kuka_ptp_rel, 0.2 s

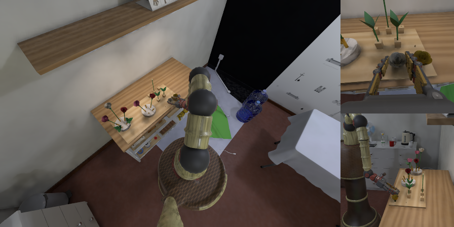R joints 50 52 46 76 126 53 6, 572 -372 56, 84 1 -55, 1 -100 0, 50. Torso joints 418. Base. Camera 26 139 1093, 37 -34 -87, -68 -74 0

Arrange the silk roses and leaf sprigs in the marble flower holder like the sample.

GRIP(42.3)
